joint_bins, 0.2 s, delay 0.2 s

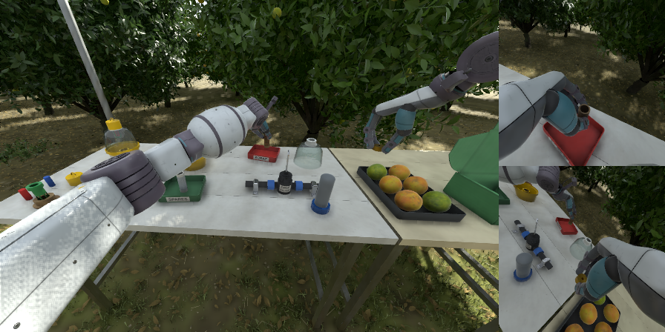R joints 149 74 -94 105 93 -69 12, 737 -406 216, 1 -1 -100, 94 35 1, 18, tips 21 39 153, 34 77 155, 9 78 154. L joints 119 9 -72 56 39 -59 101, 1095 -106 118, 36 -55 -75, -83 -56 1, 20, tips 21 -38 152, 33 -80 155, 8 -77 154. Torso joints 268. Base. Head -1 30. Camera 272 -2 421, 86 -2 -51, -3 -100 0

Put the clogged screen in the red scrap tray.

128 128 128 128 128 128 128 7 128 128 128 128 128 128 128 128 128 125 128 127 126 126 131 129 11 129 128 129 128 128 128 128 129 127 128 128 128 128 128 128
